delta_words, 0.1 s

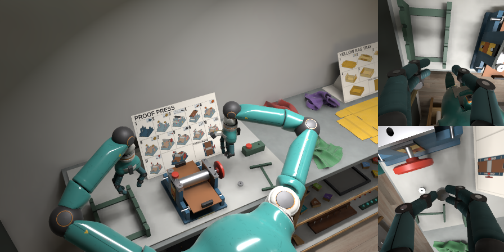R 165 1032 1093, 0 100 1, -25 -1 97, 13, tips 0 -15 144, 12 16 146, -12 15 146. L -215 955 838, 0 100 -1, 90 1 44, 42, tips 0 30 145, 12 -29 147, -12 -29 147. Base. Camera 1177, 0 63 78, 100 0 0

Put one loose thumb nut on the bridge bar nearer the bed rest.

R left 32 up 29 near 15 ccw 21 close 13t500525487i500480491m500480491 L right 0i500500500m500500500 B500500500
